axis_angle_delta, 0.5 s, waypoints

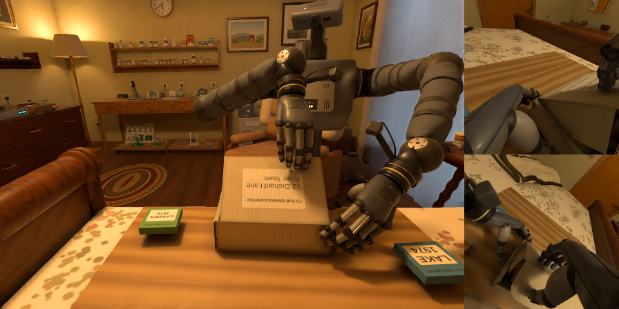R 601 -133 175, -3 0 -100, 100 4 -3, 51, tips 15 14 125, 21 80 126, 4 80 126, -12 80 122, -27 82 110. L 675 -74 64, -23 -66 -71, -94 33 0, 96, tips 15 12 123, 21 -106 124, 4 -106 125, -13 -107 122, -29 -104 102. Base. Camera 1132 -220 362, -94 -11 -32, -11 99 -2

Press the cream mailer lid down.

right position: 0.3 0.0 -1.1; rotation: 0.05 -1.00 -0.04 7.2; gripper: 5.1; thumb: 0.0 0.1 -0.1; middle: 0.0 0.0 0.0; ring: 0.0 0.0 0.0; little: 0.0 -0.1 0.0
left position: -0.4 0.0 0.0; thumb: 0.0 0.0 0.0; index: 0.0 0.0 0.0; middle: 0.0 0.0 0.0; ring: 0.0 0.0 0.0
base: 0.0 0.0 0.0
